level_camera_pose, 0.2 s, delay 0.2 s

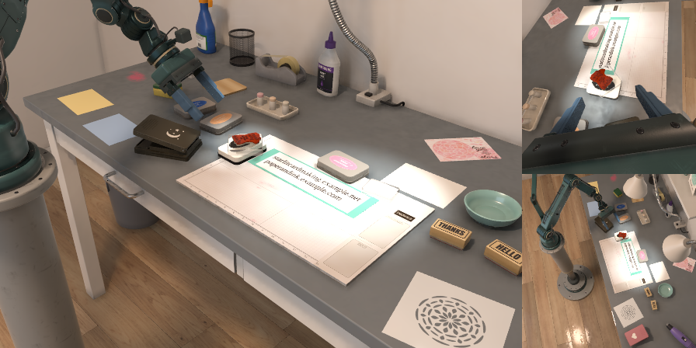R -115 463 1014, 65 72 -26, -37 0 -93, 91. Camera 582, 0 53 85, 100 0 0
R471616504565572474463500407091

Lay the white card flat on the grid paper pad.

R503616496561574473460500409080
